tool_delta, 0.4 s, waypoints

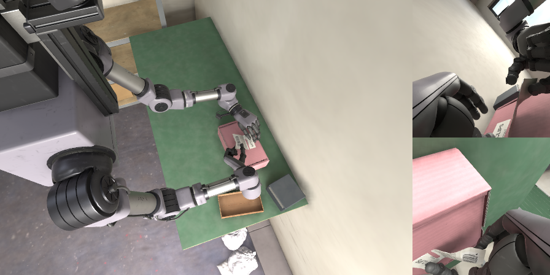R 113 926 411, 26 6 96, -81 56 18, 7, tips 15 31 125, 22 62 126, 5 44 74, -11 40 66, -27 38 60. L 183 945 462, 41 74 -54, -48 67 56, 30, tips 16 -26 124, 23 -70 125, 5 -70 126, -11 -40 66, -27 -38 60. Base. Camera 1057, -3 90 44, 100 3 0

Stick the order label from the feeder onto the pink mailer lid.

R498503495500500500499t500500500i500498500m500500500r500500499l500500500 L501507504501501500526t492527500i500500500m500500499r500500500l500499499 B500500500
